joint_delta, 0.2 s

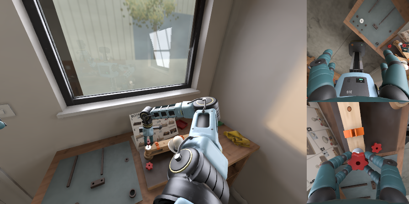R joints 43 100 -63 104 -87 70 60, 353 -513 982, 0 0 -100, -59 81 0, 26, tips 19 -20 131, 19 22 131, -19 21 131, -19 -21 131. L joints 139 -10 -109 34 -40 115 -43, 447 -21 1402, 0 0 -100, 0 -100 0, 112, tips 19 66 131, 19 -66 131, -19 -66 131, -19 66 131. Torso joints 792. Base. Camera 95 -85 1523, 41 -80 -44, -89 -46 0

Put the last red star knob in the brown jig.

R503501500501502505500485t500508498i500487496m500488496r500513496 B500500500
